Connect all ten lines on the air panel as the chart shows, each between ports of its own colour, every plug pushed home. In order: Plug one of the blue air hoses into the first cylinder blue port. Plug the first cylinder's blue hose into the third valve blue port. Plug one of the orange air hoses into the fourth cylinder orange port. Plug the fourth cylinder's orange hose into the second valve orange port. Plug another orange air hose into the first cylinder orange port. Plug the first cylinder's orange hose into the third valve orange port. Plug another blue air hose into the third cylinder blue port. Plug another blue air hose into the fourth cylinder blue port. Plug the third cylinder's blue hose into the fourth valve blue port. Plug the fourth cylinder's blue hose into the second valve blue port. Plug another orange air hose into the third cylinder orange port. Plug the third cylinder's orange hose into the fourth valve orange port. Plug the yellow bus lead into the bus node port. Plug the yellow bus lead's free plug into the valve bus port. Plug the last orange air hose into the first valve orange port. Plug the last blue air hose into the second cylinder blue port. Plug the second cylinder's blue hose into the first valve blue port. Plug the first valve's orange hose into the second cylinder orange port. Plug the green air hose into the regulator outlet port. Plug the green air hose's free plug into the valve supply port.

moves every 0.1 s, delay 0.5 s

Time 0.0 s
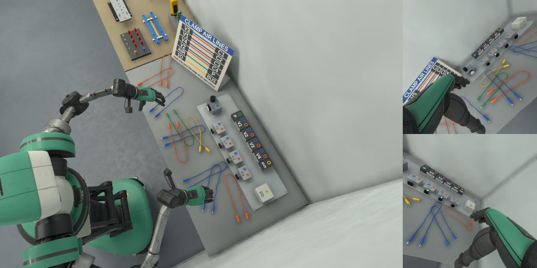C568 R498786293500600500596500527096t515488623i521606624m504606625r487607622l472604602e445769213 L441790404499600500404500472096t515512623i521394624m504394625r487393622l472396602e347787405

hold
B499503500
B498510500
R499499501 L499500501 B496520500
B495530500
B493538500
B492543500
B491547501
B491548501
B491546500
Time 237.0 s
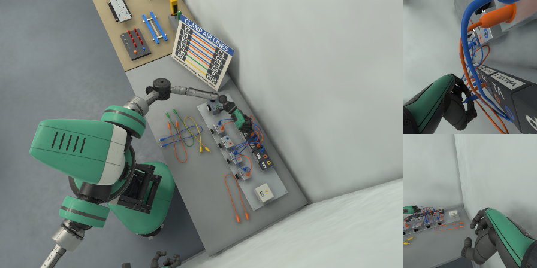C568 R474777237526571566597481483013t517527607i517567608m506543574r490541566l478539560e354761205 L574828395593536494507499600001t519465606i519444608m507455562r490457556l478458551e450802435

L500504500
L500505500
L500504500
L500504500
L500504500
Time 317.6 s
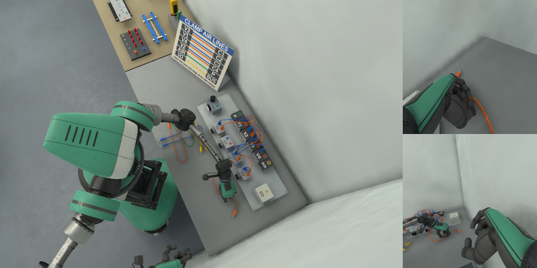C568 R483777242526571566597481483013t517527607i517567608m506543574r490541566l478539560e364761211 L533857306492600497464500593000t518462606i520448608m507455563r490457556l478458551e481818398

Lt500503499i499497500r500500502l500500502
Lt500500499m500500503r500500502l500500502
Li500501500
L500498500
L500495500
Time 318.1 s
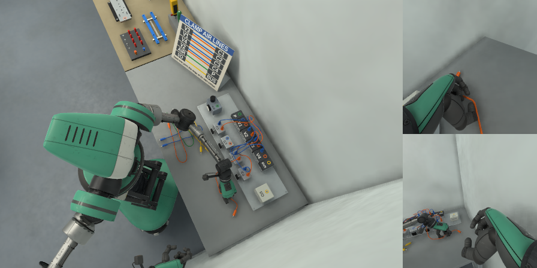C568 R483777242526571566597481483013t517527607i517567608m506543574r490541566l478539560e364761211 L533857306492600497464500593011t517472607i517434607m506456570r490460564l479461558e481818398

L500489500
L500483501
L500476501
L500474501
L500482500
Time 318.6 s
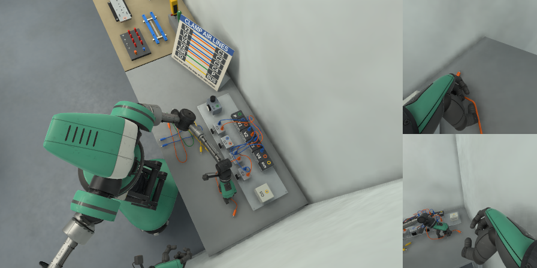C568 R483777242526571566597481483013t517527607i517567608m506543574r490541566l478539560e364761211 L533857306492600497464500593013t517473606i517433607m506457574r490460566l479461560e481818398

hold
hold
hold
hold
hold
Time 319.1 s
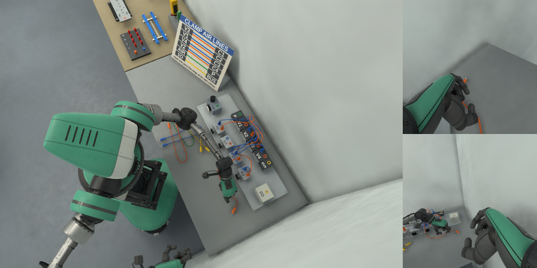C568 R483777242526571566597481483013t517527607i517567608m506543574r490541566l478539560e364761211 L533846306492600497464500593013t517473606i517433607m506457574r490460566l479461560e483815398

L501497499499499501500
L504494497498496503500
L508490495497492507500
L512488492495488510500
L516488489493485512500
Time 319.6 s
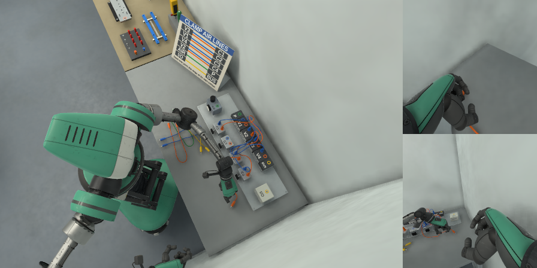C568 R483777242526571566597481483013t517527607i517567608m506543574r490541566l478539560e364761211 L533846306492600497464500593013t517473606i517433607m506457574r490460566l479461560e483815398

L518492487491482514500
L518501487490482514500
L517511489490483513500
L513520492492486510500
L509524494494489506500
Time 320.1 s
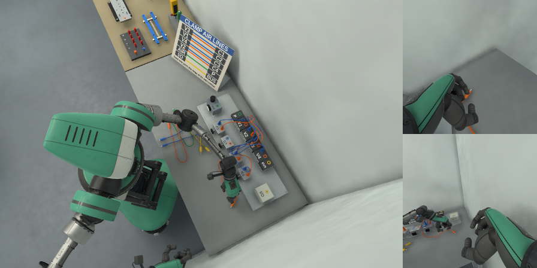C568 R483777242526571566597481483013t517527607i517567608m506543574r490541566l478539560e364761211 L537842303481598489451500587013t517473606i517433607m506457574r490460566l479461560e485814395

L505525496496494503500
L502521498498497501500
L500515500
L500509500
L500504500
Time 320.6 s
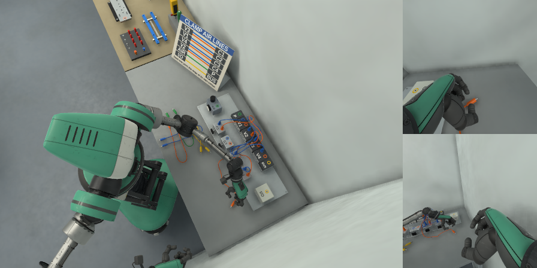C568 R483777242526571566597481483013t517527607i517567608m506543574r490541566l478539560e364761211 L544846296467588467428499570013t517473606i517433607m506457574r490460566l479461560e484816388

hold
hold
hold
L501501499
L502501498
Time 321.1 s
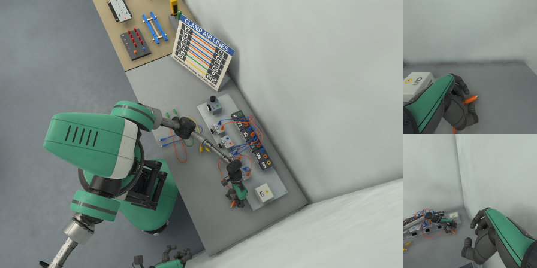C568 R483777242526571566597481483013t517527607i517567608m506543574r490541566l478539560e364761211 L545854295467587463426500567013t517473606i517433607m506457574r490460566l479461560e482819386

L502501497
L502502498
L502502498
L502502498
L502503498
L501504499
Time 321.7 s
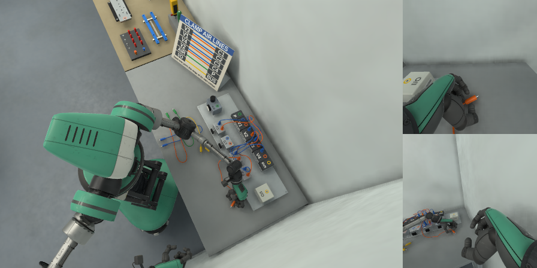C568 R483777242526571566597481483013t517527607i517567608m506543574r490541566l478539560e364761211 L546855295467587463426500567013t517473606i517433607m506457574r490460566l479461560e482819386

L500505500
L499505500
L500505500
L500505500
L500506500
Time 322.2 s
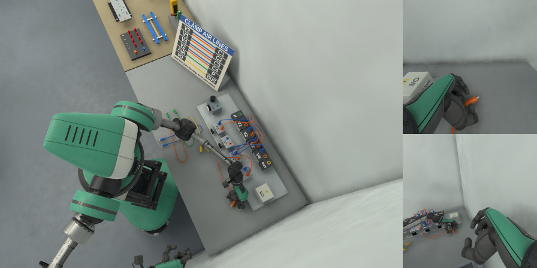C568 R483777242526571566597481483013t517527607i517567608m506543574r490541566l478539560e364761211 L547856294467587463426500567013t517473606i517433607m506457574r490460566l479461560e482819384

L500506500
L500506500
L500499500
hold
L500499500
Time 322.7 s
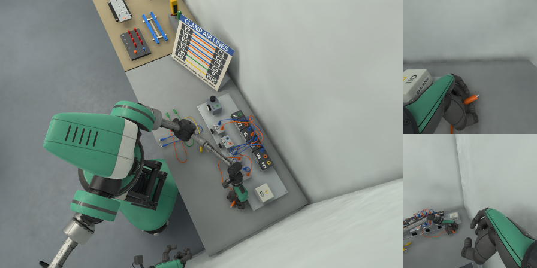C568 R483777242526571566597481483013t517527607i517567608m506543574r490541566l478539560e364761211 L547859294467587463426500567013t517473606i517433607m506457574r490460566l479461560e482819383

hold
hold
hold
Lt500497500i500504500
Lt500495500
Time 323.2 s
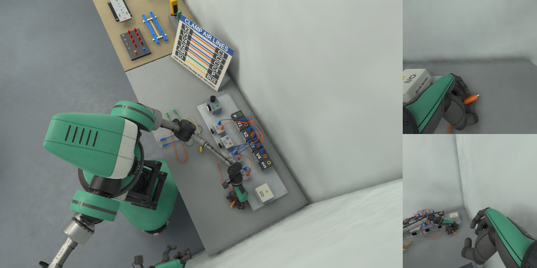C568 R483777242526571566597481483013t517527607i517567608m506543574r490541566l478539560e364761211 L547860294467587463426500567013t517473606i517433607m506457574r490460566l479461560e481820383

Li500505500
Li500505500
Li500505500
Lt501498500i501505500
Lt501497500i501505500
Lt500498500i500501500
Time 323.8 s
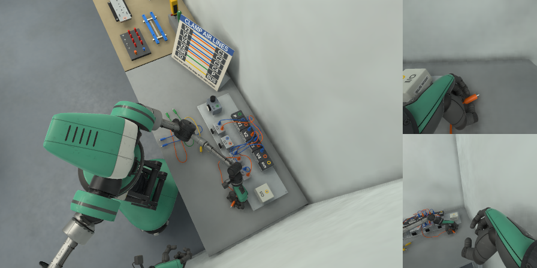C568 R483777242526571566597481483013t517527607i517567608m506543574r490541566l478539560e364761211 L547860294467587463426500567009t517470606i518436608m506457574r490460566l479461560e481820383

L500501501t500492496i501508495m500500498r500500498l500500498
Lt502484490i503515489m500500497r500500497
L500502500t503480487i505519486m500500497r500500497l501500497
Lt503480488i505520486m500500497r500500497
Lm500500497r500500497l501499497
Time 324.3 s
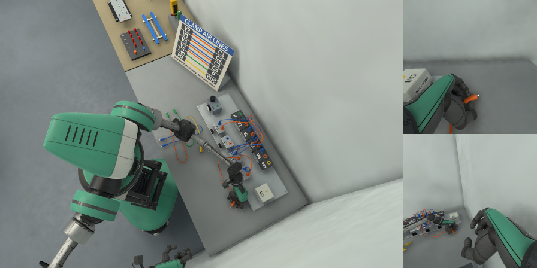C568 R483777242526571566597481483013t517527607i517567608m506543574r490541566l478539560e364761211 L547860294467587463426500567003t518467607i519442608m506456574r490460566l479461560e481820383

Lm500500497r500500497
Lm500500497r500500497l500500498
Lm500500497r500499497l500500498
hold
Lm500500497r500499498l500499498
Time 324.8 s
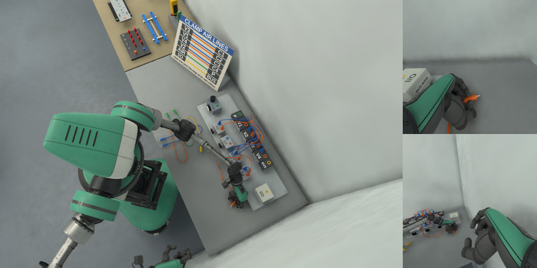C568 R483777242526571566597481483013t517527607i517567608m506543574r490541566l478539560e364761211 L547860294467587463426500567000t518465605i518443607m506456571r490460563l479461557e481820383

hold
L500499500
L500497500m500499498r500499499l500499499
L500493500
L501486501501500499500t503485491i504517489r499499498l500499498
L503478504503500497500t502489494i503513492m500499499
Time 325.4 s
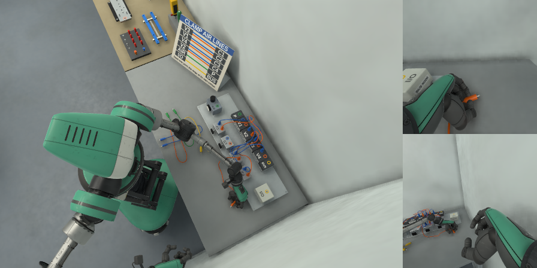C568 R483777242526571566597481483013t517527607i517567608m506543574r490541566l478539560e364761211 L547860294467587463426500567000t517464605i518443608m506456565r490459558l479459553e481820383

L506469510507499493500t501492496i502510494r500499499
L510463515512498490500t501490495i502512493
L515459521517496486500t502488493i503514492m500500501r500499500
L518458525520496483500t502485492i503516490l500500501
L519457526522496482500t503483490i504517488
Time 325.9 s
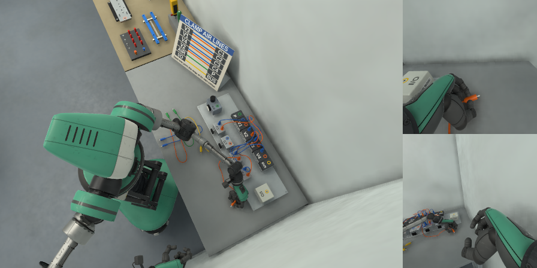C568 R483777242526571566597481483013t517527607i517567608m506543574r490541566l478539560e364761211 L547856294468588464426500567000t517464606i518443608m506455562r490458556l478458551e482819384

L519457527523496482500t503481488i504519486
L520457527524495482500t503480487i504520485
L521460527525495483500
L523465529525495483500
L525472532525496484500
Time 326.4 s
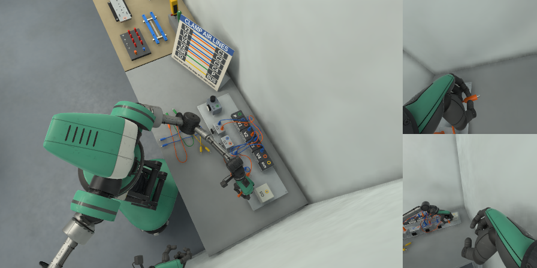C568 R483777242526571566597481483013t517527607i517567608m506543574r490541566l478539560e364761211 L555837305491599488422500563001t517465606i519443608m506455563r490457555l478458550e488811389

L527482535525496484500
L529491538525495484500e504485504
L531501540525495484500e502490505
L532508540525496485500e501496504
L530517537524496487500e499502502
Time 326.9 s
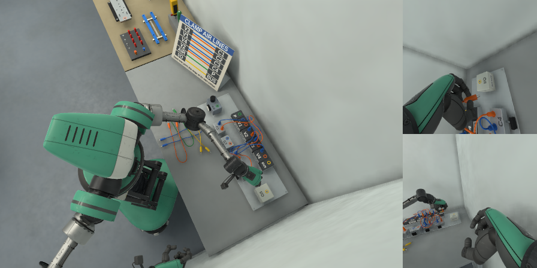C568 R483777242526571566597481483013t517527607i517567608m506543574r490541566l478539560e364761211 L567816322521593531417500555001t517464606i519443608m506455563r490457556l478458551e495797389

L526524533521496488500
L520529527517498490500
L514531522512499494500t503479487i505522485
L510527516506499497500
L506522511t503481489i504520487
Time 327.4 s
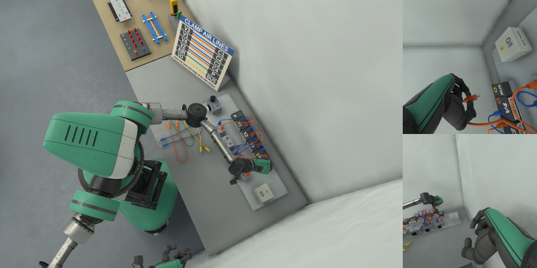C568 R483777242526571566597481483013t517527607i517567608m506543574r490541566l478539560e364761211 L584813344538562569412499548001t517464606i519443608m506455563r490457556l478458551e496790391

L503514507t503485492i504516490m500500499l501500500
L501509504t502489495i503512493
L501503501
L500501500
Lm500500501
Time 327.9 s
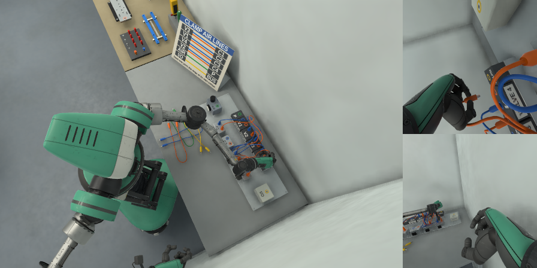C568 R483777242526571566597481483013t517527607i517567608m506543574r490541566l478539560e364761211 L592826357540539583410499544000t517464606i518443609m506455563r490457556l478458551e495795390

hold
L500499500t502487493i503513492
L500497500
L500495500i503514492
L500493500t502486493i503514491
L500492500t502486492i503515491
L500493500t502485492
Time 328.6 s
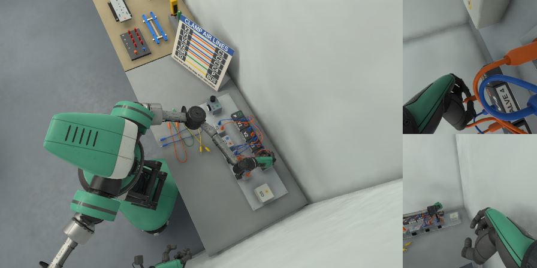C568 R483777242526571566597481483013t517527607i517567608m506543574r490541566l478539560e364761211 L593829358541539582410500544001t517465606i518444609m506455563r490457556l478458551e495796390

L500495501i503515490
L500497501
hold
hold
hold
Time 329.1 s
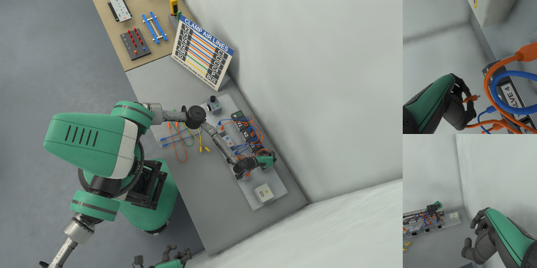C568 R483777242526571566597481483013t517527607i517567608m506543574r490541566l478539560e364761211 L593826358541539582410500545001t517465606i519444609m506455563r490457556l478458551e495795391

L499500500
L499502500499500500500
L499504500498500500500
L499505500498500500500
L498505500498500500500
L498505500498500499500
L498505500498500499500
